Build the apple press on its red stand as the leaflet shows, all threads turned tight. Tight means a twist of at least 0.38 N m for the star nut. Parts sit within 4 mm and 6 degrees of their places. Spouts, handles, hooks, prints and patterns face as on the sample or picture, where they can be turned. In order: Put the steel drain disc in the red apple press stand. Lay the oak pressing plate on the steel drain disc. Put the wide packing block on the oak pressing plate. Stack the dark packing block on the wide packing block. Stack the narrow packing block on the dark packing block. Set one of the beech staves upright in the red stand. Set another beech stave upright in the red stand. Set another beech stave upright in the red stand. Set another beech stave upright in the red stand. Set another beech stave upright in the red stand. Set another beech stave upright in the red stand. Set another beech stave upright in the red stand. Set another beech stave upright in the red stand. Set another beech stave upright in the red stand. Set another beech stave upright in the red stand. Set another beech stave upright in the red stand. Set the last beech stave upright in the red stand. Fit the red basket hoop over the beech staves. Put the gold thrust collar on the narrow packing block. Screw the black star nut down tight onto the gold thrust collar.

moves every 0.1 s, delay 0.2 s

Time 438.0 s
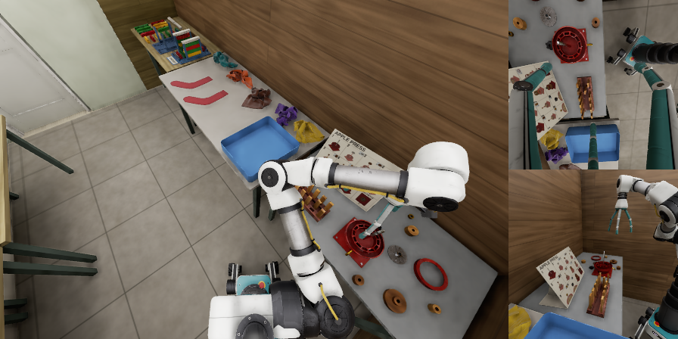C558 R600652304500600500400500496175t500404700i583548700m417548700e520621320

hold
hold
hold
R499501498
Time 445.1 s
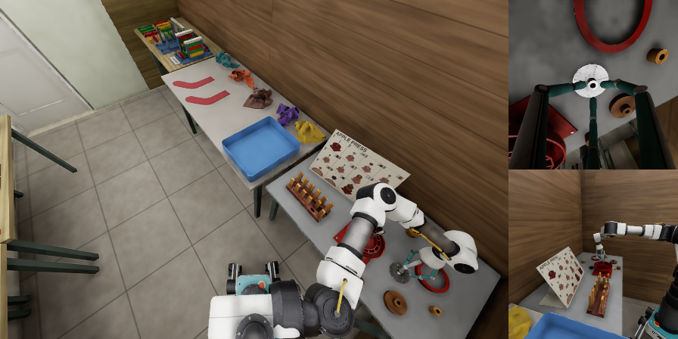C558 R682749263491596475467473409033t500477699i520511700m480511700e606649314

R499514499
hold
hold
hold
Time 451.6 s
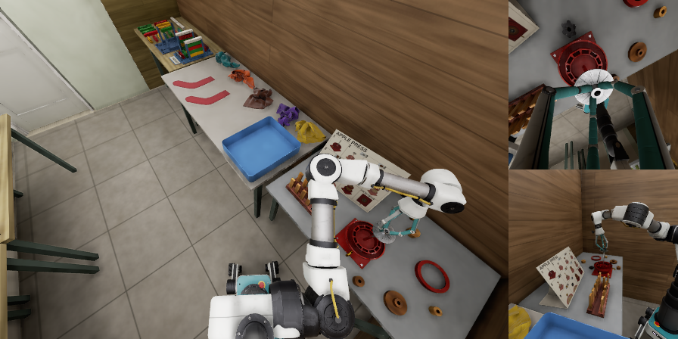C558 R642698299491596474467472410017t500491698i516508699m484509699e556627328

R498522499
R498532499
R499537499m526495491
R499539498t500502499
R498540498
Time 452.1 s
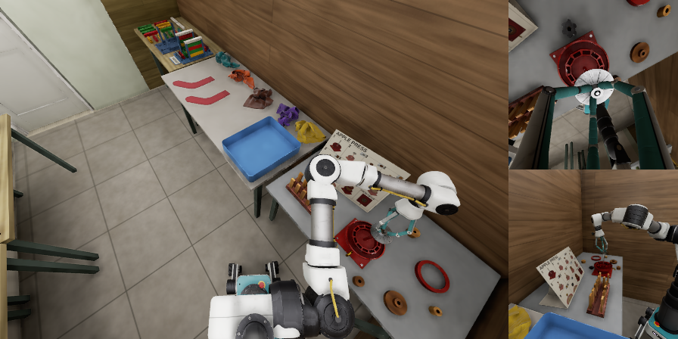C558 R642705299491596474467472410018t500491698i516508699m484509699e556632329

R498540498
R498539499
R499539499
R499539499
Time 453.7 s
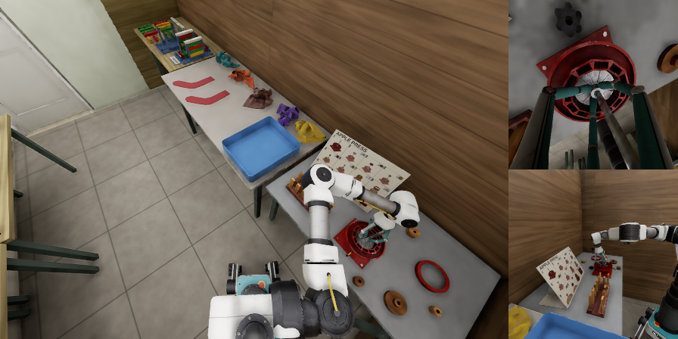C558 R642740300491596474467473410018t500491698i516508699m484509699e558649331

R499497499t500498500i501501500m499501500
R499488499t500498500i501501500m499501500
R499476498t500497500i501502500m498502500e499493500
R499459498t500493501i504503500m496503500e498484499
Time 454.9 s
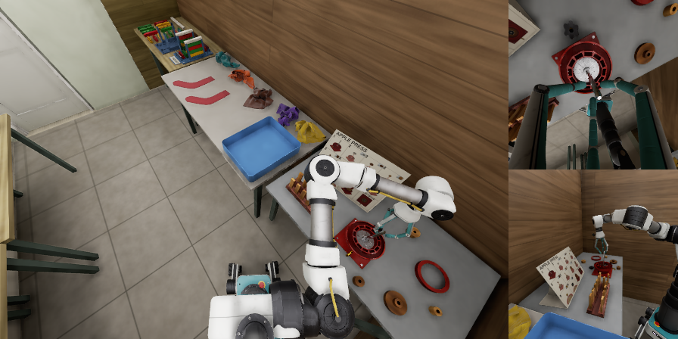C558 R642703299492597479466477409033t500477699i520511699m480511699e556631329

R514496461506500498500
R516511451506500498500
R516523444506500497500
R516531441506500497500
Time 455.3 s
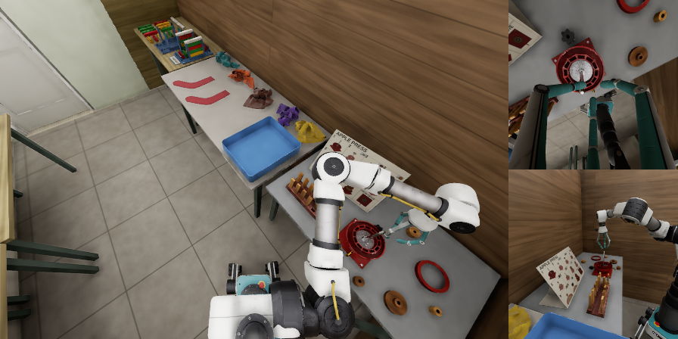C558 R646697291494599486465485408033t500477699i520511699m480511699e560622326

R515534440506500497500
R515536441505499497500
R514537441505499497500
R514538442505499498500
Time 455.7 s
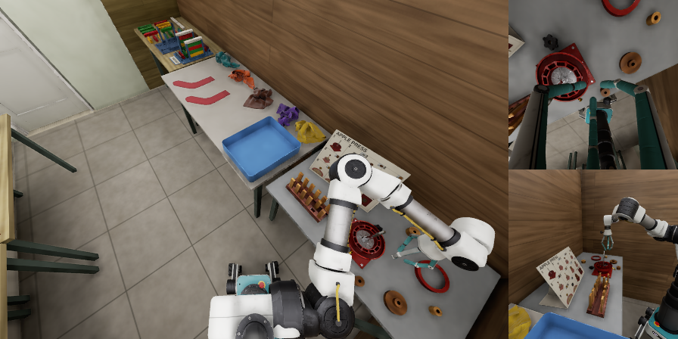C558 R653708270497600494465493407033t500477699i520511699m480511699e577619321

R513538442504500498500
R513539443503500498500
R513540445502500498500
R513541447
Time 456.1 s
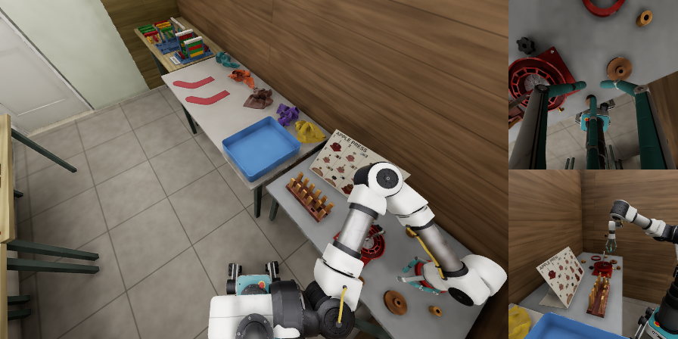C558 R658721251499600499465499406033t500477699i520511699m480511699e596620313

R512542451
R509538461
R505533473
R502524486
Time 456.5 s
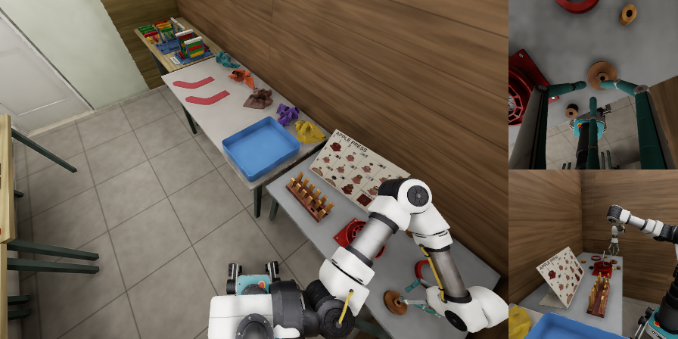C558 R662735235500600501466500406033t500477699i520511699m480511699e612625303

R500516494
R500509498
hold
hold
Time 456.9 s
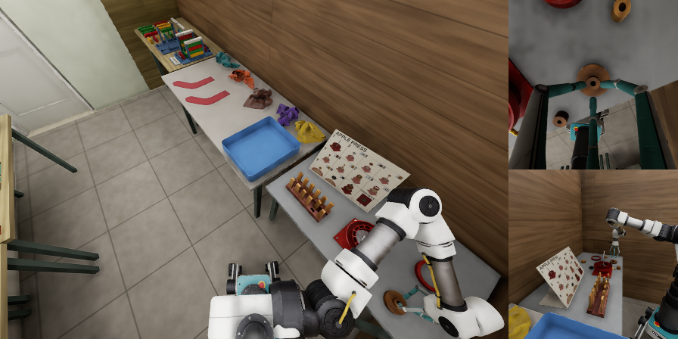C558 R663741232500600500466500406033t500477699i520511699m480511699e616627300

hold
hold
R498509499t500494500i505503500m494504500
R498519500t500492500i507505500m492505500
R498527500
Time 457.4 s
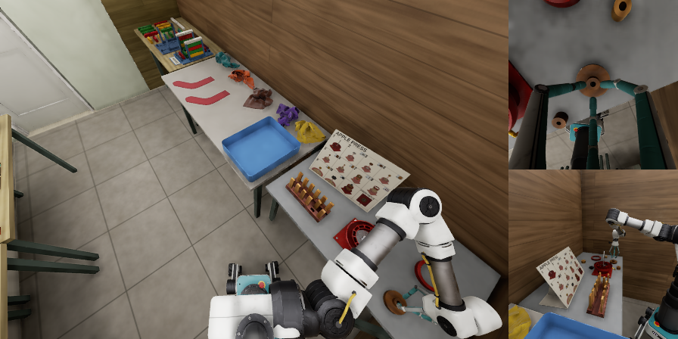C558 R663742232500600500466500406035t500476699i521511699m480512699e616628300

R499529500
R499525499
R499519499
R499511499
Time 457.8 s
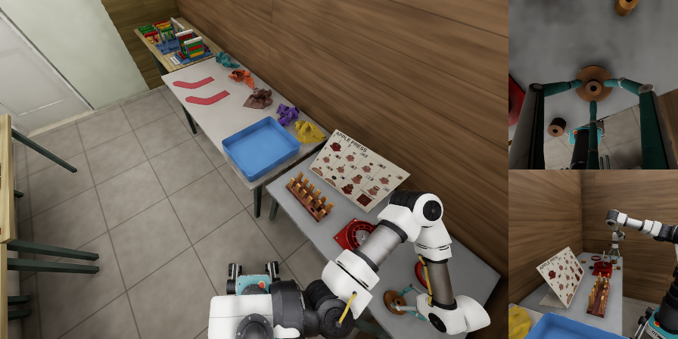C558 R663751232500600500466500406050t500469699i527516699m473516699e619630298

hold
hold
hold
Rt500502500i498499500m502499500
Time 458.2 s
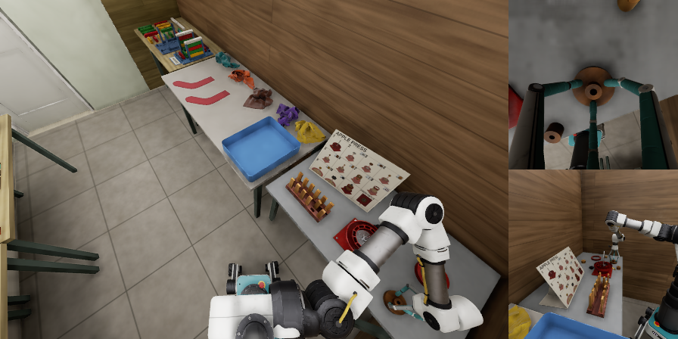C558 R663754232500600500465500406049t500469699i527516699m473516699e620631298

Rt500504500i496497500m504498500
Rt500504500
Rt500504500i496497500m504497500
Rt500504500i496498500m504497500
Rt500504500i496498500m504498500
Rt500504500i496498500m504498500
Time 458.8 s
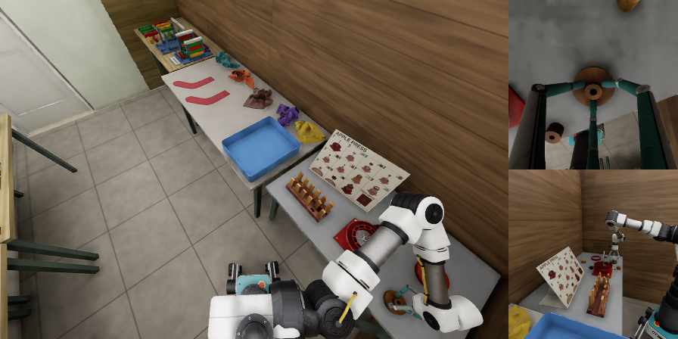C558 R663754232500600500466500406037t500475699i522512699m478513699e620631298

Rt500504500i496498500m504498500
Rt500504500i496498500m504498500
Rt500501500i499499500m501499500
Rt500507498i490494497m510494497
Rt500514495i481489492m519489492
R499499500t500519493i475486489m525486489
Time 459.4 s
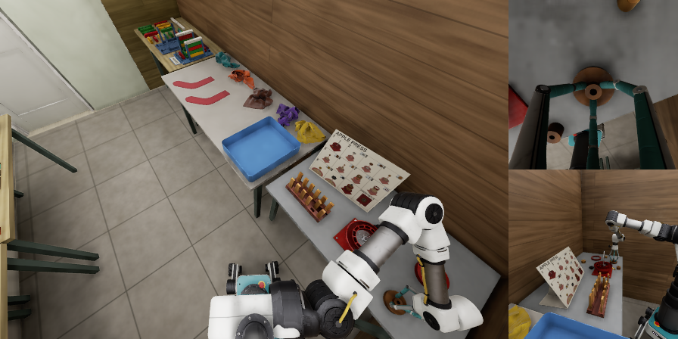C558 R663753232500600500466500406030t500479699i518511700m481511700e620631298

R499493499i476486490m524486490
R499485499
R499476499
R498470499
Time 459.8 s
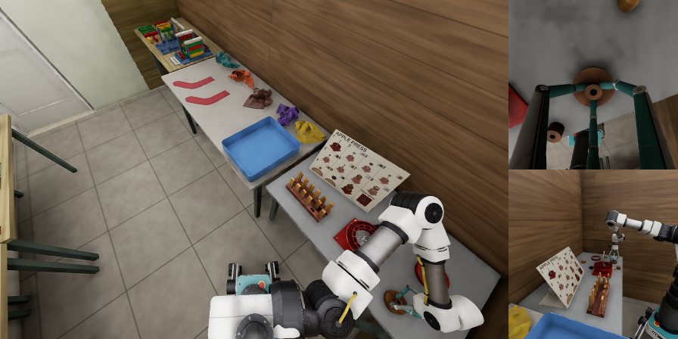C558 R663752232500600500466500406027t500481698i517510699m483510699e619631298

R499472499
R498478499
R499487499
hold
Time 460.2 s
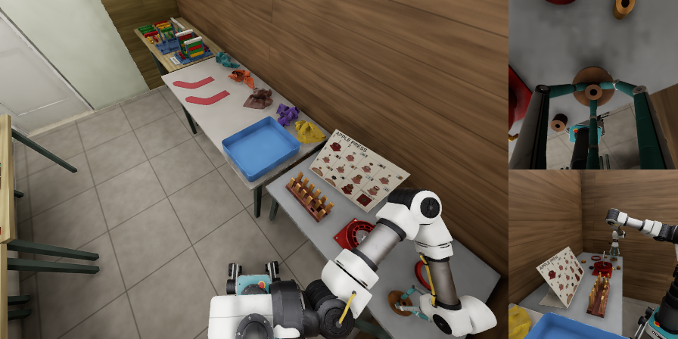C558 R663742232501600500465500406027t500481698i517510699m483510699e616628300

hold
hold
hold
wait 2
R499501499
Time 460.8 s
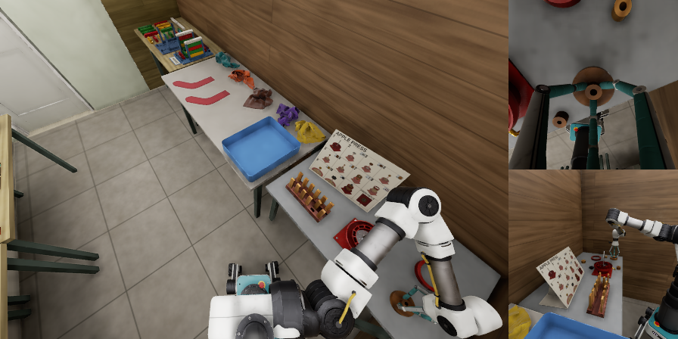C558 R663741232500600500466500406027t500481698i517510699m483510699e616627301

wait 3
R497492507
R494482516
R490469529
R487460538t500516495
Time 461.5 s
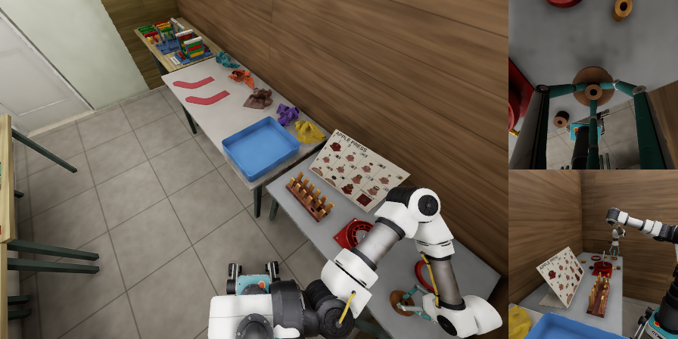C558 R663740233500600500465500406027t500481698i517510699m483510699e615627301

R485455543
R485453545
R484452546
R485451546
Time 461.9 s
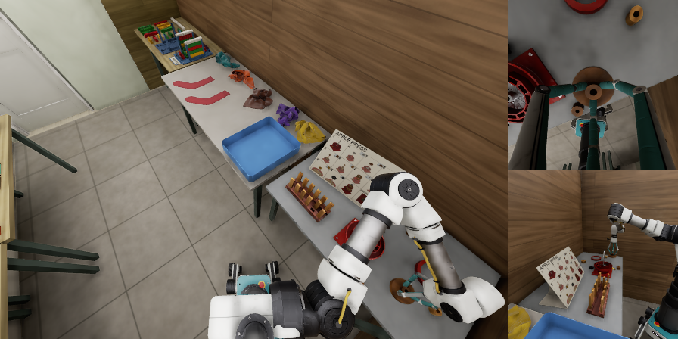C558 R658725248501600500466500406027t500481698i517510699m483510699e598620311

R484451546
R484452546e454491515
R484453547e455493513
R484454547
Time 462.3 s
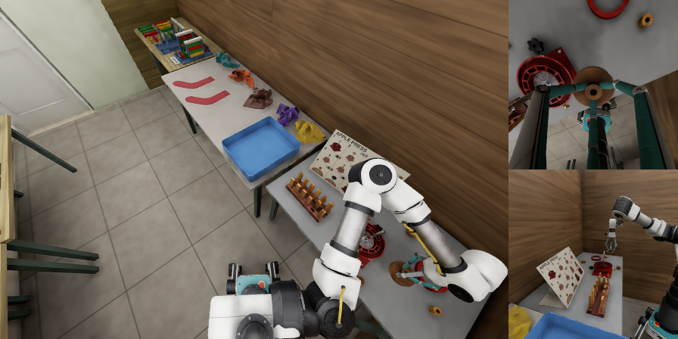C558 R654708263501600500466500406027t500481698i517510699m483510699e581615318

R484456549
R482460550
R480469553
R478480553i475487490
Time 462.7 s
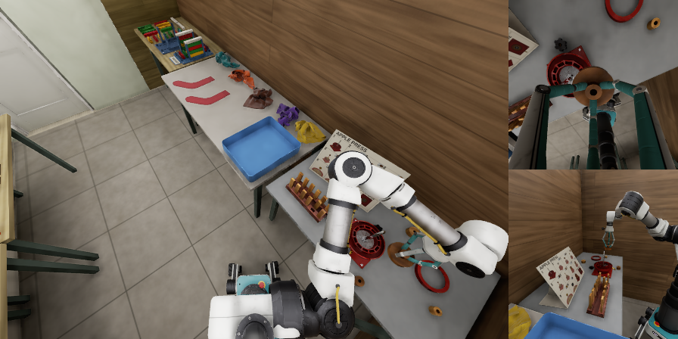C558 R649695278501600500466500406027t500481698i517510699m483510699e569613321

R481493544
R485502532
R492507518
R496509507
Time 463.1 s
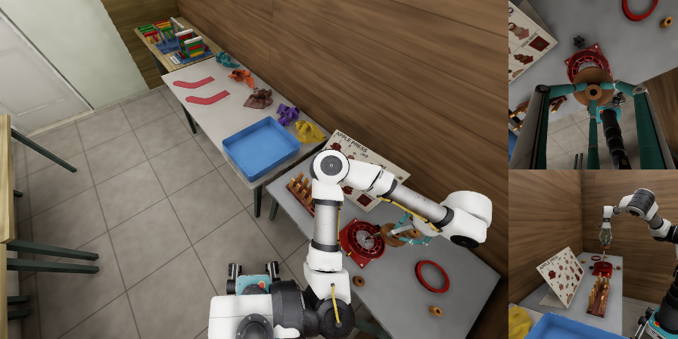C558 R643689295501600499466500406027t500481698i517510699m482510699e553615323

R498507501501499501500
hold
hold
hold
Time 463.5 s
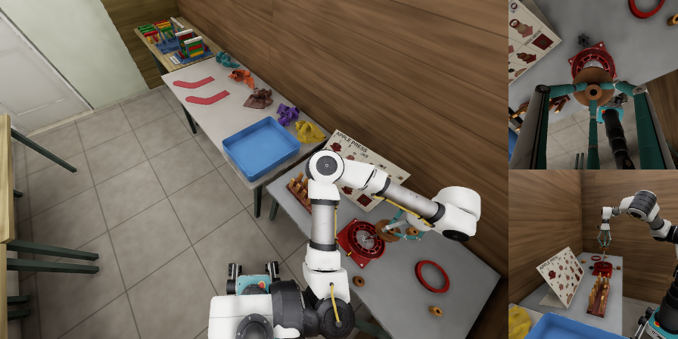C558 R642691298500600500466500406027t500481698i517510699m482510699e552616324

R499500499
R499502500i476486490m525487490
R498504500
R498506500
R498507499
R499507499
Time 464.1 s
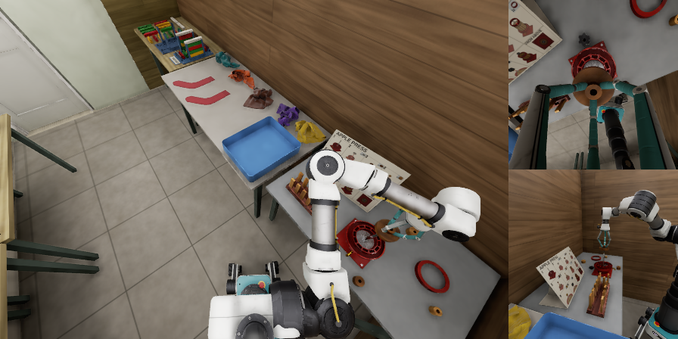C558 R641692298500600500466500406027t500481698i517510699m483511699e552617324

R499507499
R499507499
R499505499500500499500
hold
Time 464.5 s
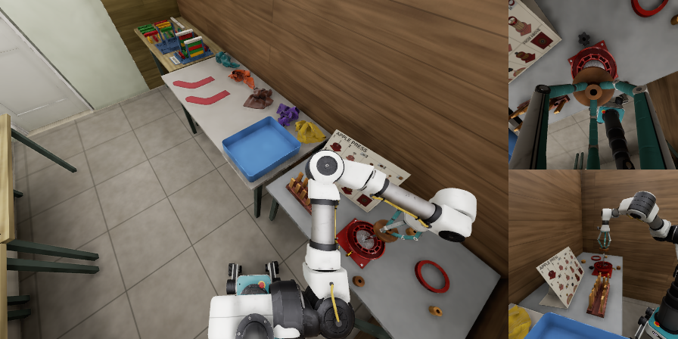C558 R641694298499600500466500406027t500481698i517510699m483511699e552618324

hold
hold
R499512499
R499523499
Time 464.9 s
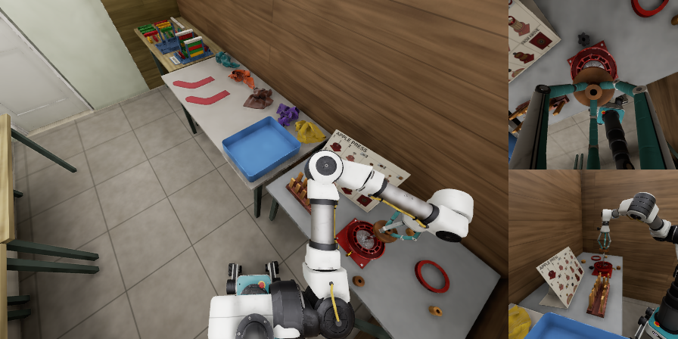C558 R641695298500600500466500406027t500481698i517510699m483511699e552618325

R499534499
R499538499
R499540499i475487490m523485490
R499541499
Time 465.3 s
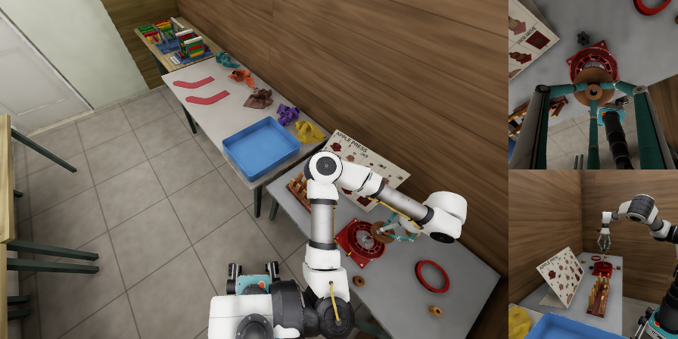C558 R642703298500600500466500406027t500481698i517510699m483511699e553623326

R499541500
R499541500
R499539500
R499538499
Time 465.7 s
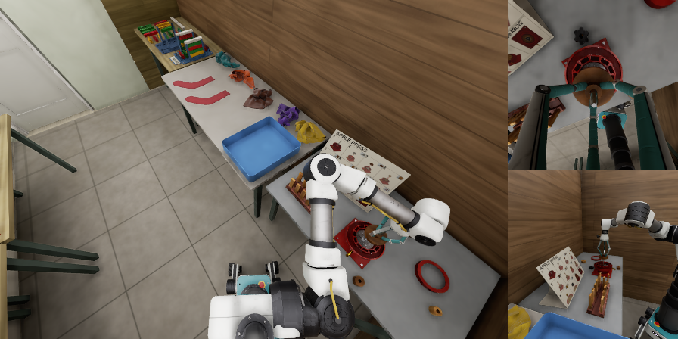C558 R642717298500600500466500406027t500481698i517511699m482510699e555630329

R499531499
R499524499
R499516500
R499511500
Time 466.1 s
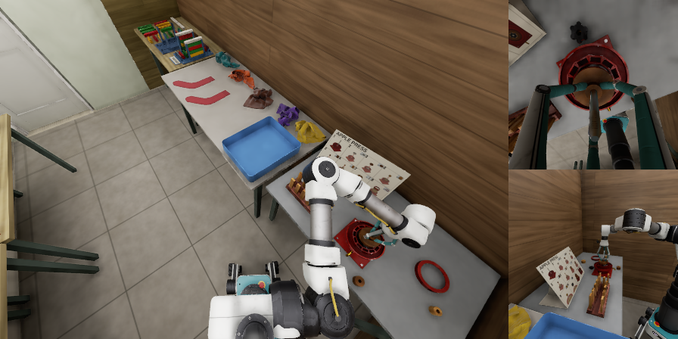C558 R641729298500600500466500406027t500481698i517511699m482510699e557636330

Rt500515496i476486490m525487490
hold
hold
Rt500511497i481489493m518489493
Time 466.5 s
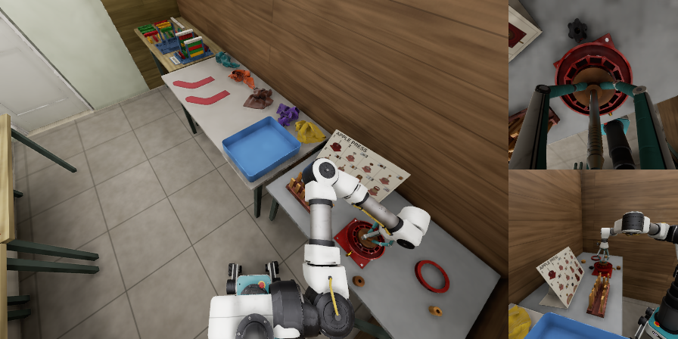C558 R642732298500600500466500406027t500481698i517511699m483511699e557638330

R499500500t500504499i493496498m506496498
R499499500t500499500i500501500m499500500
R499497500t500499500i501501500m499500500
R499490499t500498500i501501500m499500500
R499483498t500497500i501500500m499501500
R503481494t500494500i505502500m495503500
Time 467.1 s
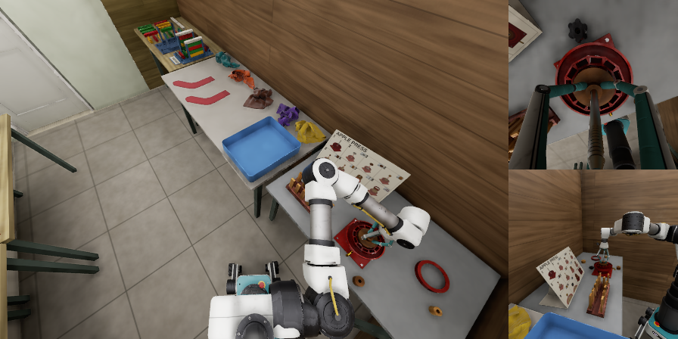C558 R642732298500600500466500406031t500480699i519512699m481512699e557637330

R509484489t500488501i510505500m490506500
R523489484t500484501i514507500m486507500
R536495482500499500500t500486501i512506500m488506500
R549501487t500492500
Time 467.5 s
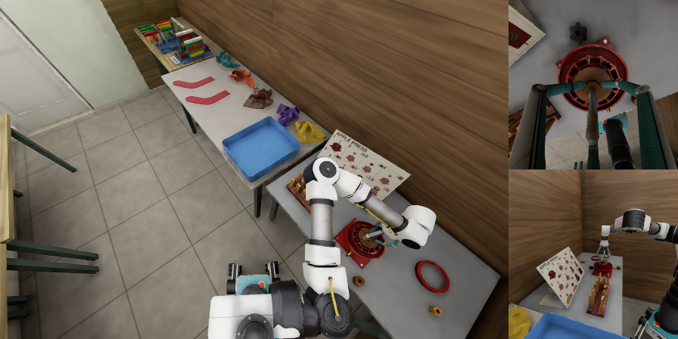C558 R644726296500600500466500406048t500470699i526516700m474516699e560634329

R557505495
R561509505
R563511511
R563513515
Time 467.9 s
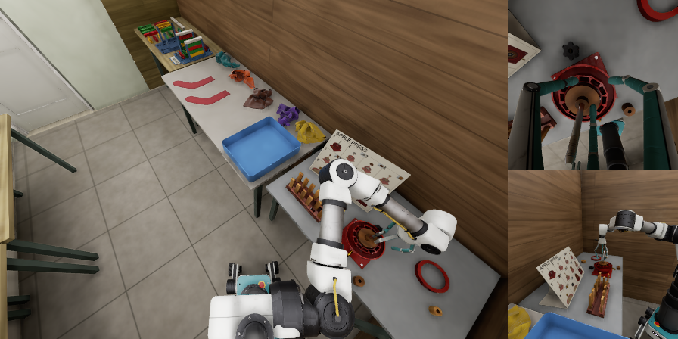C558 R657726293500600500467500406069t500459700i535520700m464521699e573635327

R562513516
R561514517500501499500
R561514518
R561515518
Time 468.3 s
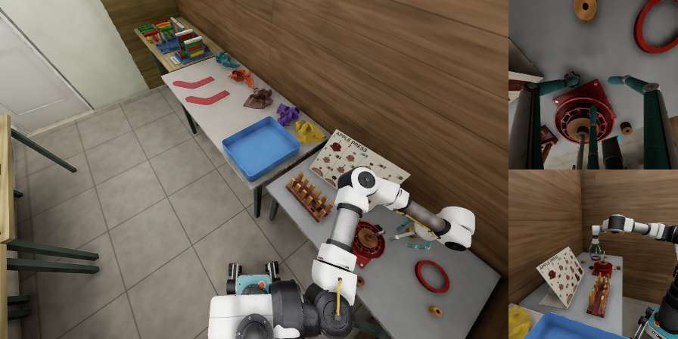C558 R681730298499600499467499406069t500459700i536520700m464521699e594641320

R561515518
R560515517
R557515517
R545515513
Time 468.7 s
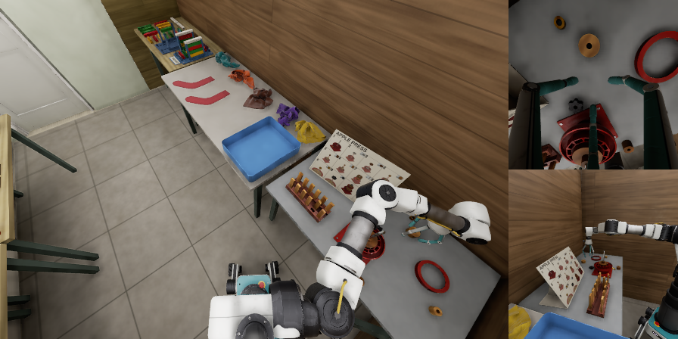C558 R702735305499600499466499406069t500459700i536520700m464521699e612649309

R531514509
R516512505
R505510502
R500506500
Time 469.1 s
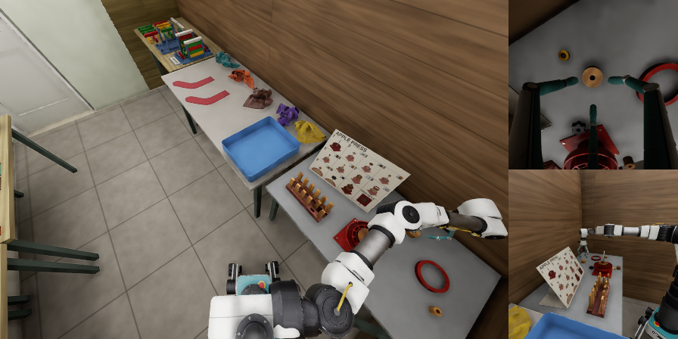C558 R715740309499600499466498406069t500459700i536520700m464521699e623654298

hold
hold
hold
hold
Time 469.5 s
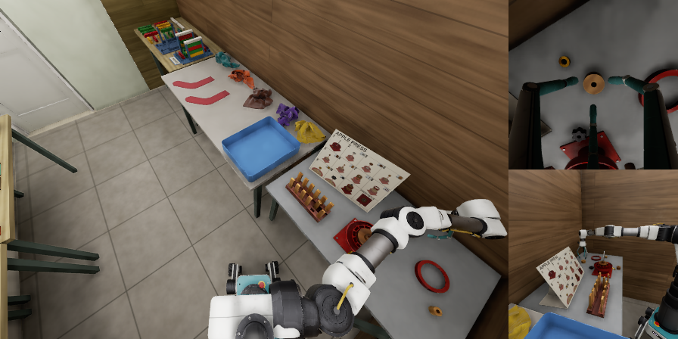C558 R718743310500600500466500406069t500459700i536520700m464521699e625656295

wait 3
R496500498
R495499498
hold
hold
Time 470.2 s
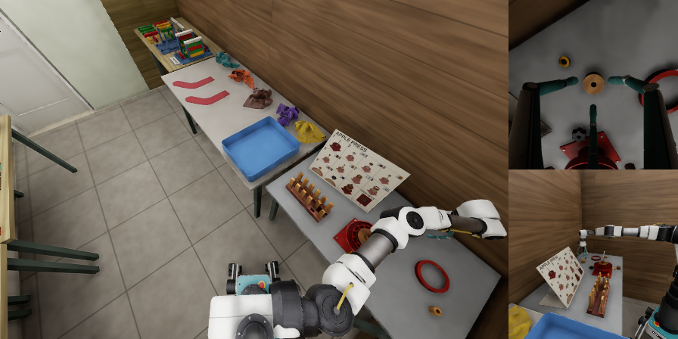C558 R717743310500600500466500406069t500459700i536520700m464521699e625656295

hold
hold
R497511498
R496521497501501500500
R496530497
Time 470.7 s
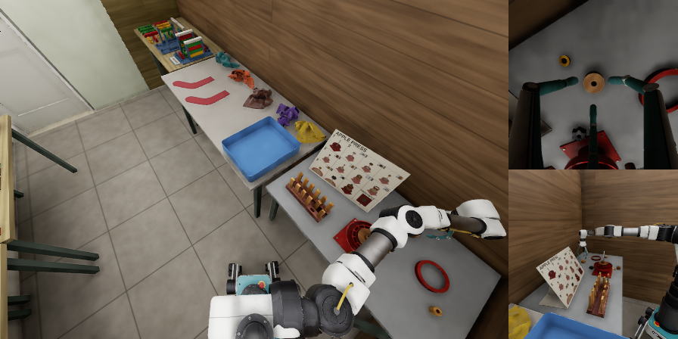C558 R717742310500600500466500406069t500459700i536520700m464521699e625656296

R497531498
R497526498500500500500
R498519499
R497511499
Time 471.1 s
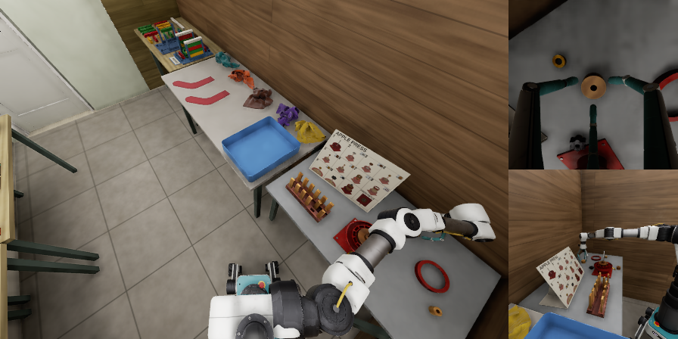C558 R717753310500600500466500406069t500459700i536520700m464521699e626661294

hold
hold
hold
Rt500503500i497499500m502499500
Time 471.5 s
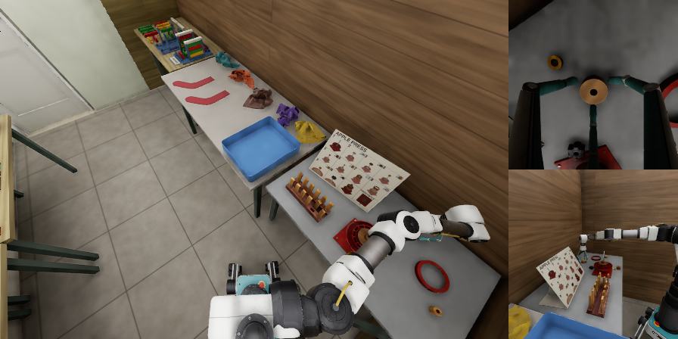C558 R717756310500600500466500406069t500459700i536520700m464521699e626663293

Rt500505500i496498500m504498500
Rt500505500i496498500
Rt500505500i496497500m504498500
Rt500505500i496497500m504497500
Rt500505500i496497500m504497500
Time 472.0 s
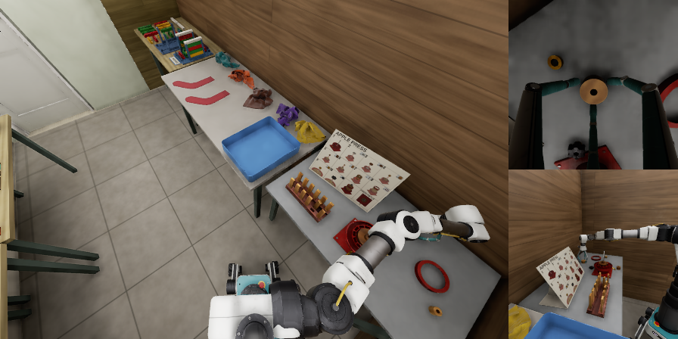C558 R717756310500600500466500406060t500464700i532518700m468519699e626663294

Rt500505500i495498500m504497500
Rt500505500i495498500m504498500
Rt500501500i499500500m501500500
Rt500507498i491494497m510494497
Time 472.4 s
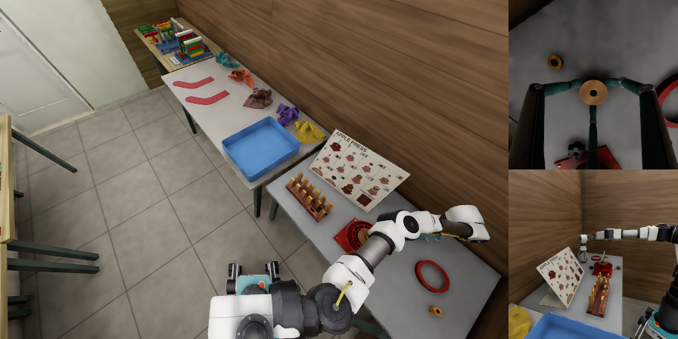C558 R717756310500600500466500406051t500470700i528516700m471516700e626663294

Rt500514496i481488494m520489494
Rt500520494i474484491m526485491
R497499498i475486492
R497492498m524485493
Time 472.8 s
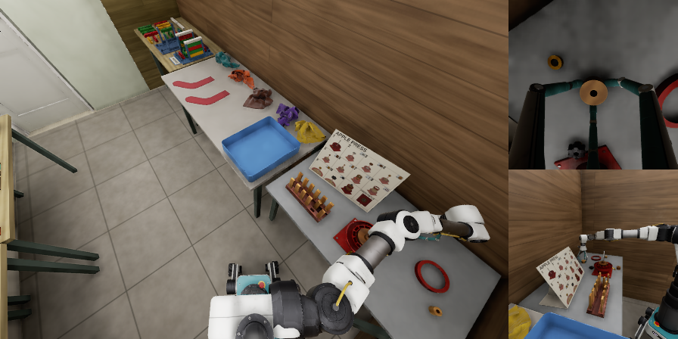C558 R717756310500600500466500406048t500471699i527515699m473516699e626663294

R497484498
R497475499m524485492
R497470499
R497472498
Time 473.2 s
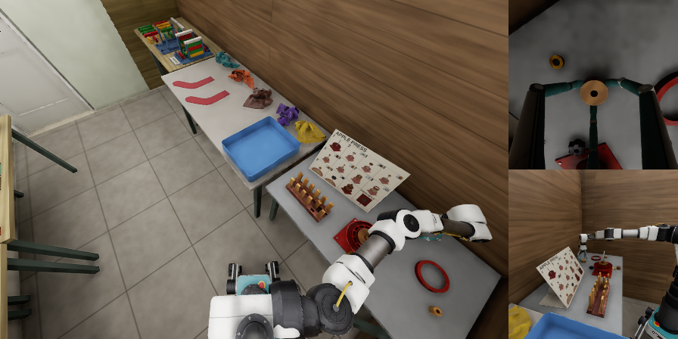C558 R717752310500600500466500406047t500472699i527516699m473516699e625661295

R498478498
R497487497
hold
hold
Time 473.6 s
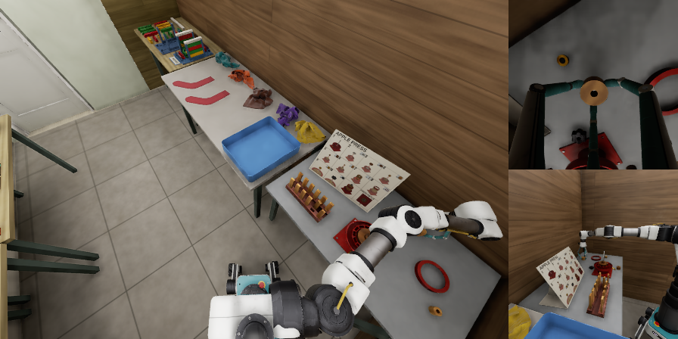C558 R717744310500600500466500406047t500472699i527516699m473516699e624656296

R498499499
hold
hold
hold
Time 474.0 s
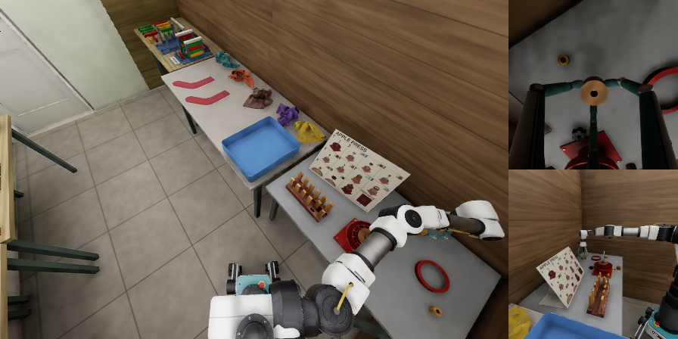C558 R716743310500600500466500406047t500472699i527516699m473516699e624656296

R498490498
R498479498
R497464499
R496453499
R497446499
